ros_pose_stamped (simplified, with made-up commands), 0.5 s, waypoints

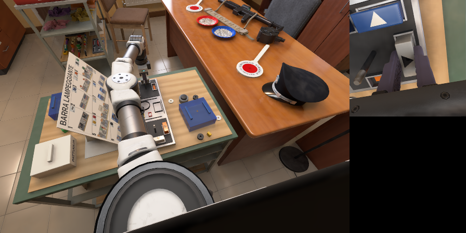R 946 -23 62, -1 0 -100, 100 0 -1, 19. Base. Camera 239 -18 673, 54 -15 -83, -26 -97 0
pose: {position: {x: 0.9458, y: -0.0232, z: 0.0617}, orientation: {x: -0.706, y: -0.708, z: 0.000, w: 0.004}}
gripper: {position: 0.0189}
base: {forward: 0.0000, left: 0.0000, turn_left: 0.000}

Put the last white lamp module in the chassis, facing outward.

pose: {position: {x: 0.9462, y: -0.0234, z: 0.0614}, orientation: {x: -0.707, y: -0.708, z: -0.001, w: 0.001}}
gripper: {position: 0.0319}
base: {forward: 0.0001, left: -0.0005, turn_left: 0.000}
